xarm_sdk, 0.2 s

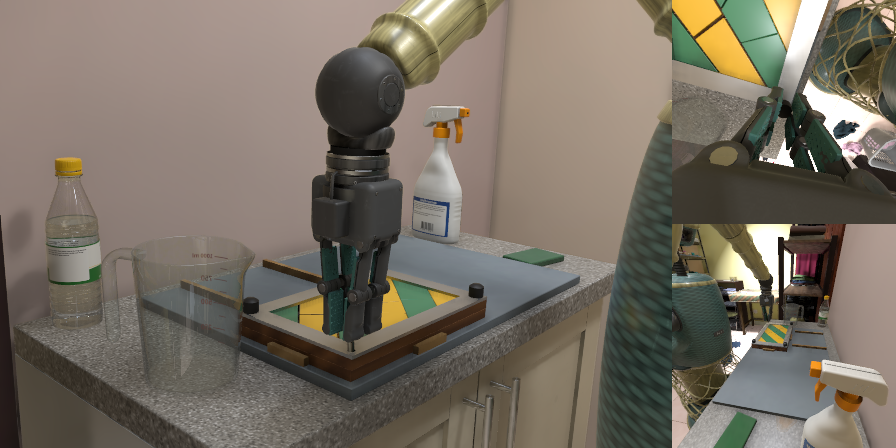R 356 266 82, -1 0 -100, -97 -26 1, 15. Camera -199 655 339, 81 -54 -23, -54 -84 3
arm.set_servo_cartesian([355.8, 265.8, 81.6, 179.6, 0.1, -74.8])
arm.set_gripper_position(115)

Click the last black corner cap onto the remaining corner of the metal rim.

arm.set_servo_cartesian([355.9, 265.8, 77.5, 179.6, 0.1, -74.8])
arm.set_gripper_position(54)
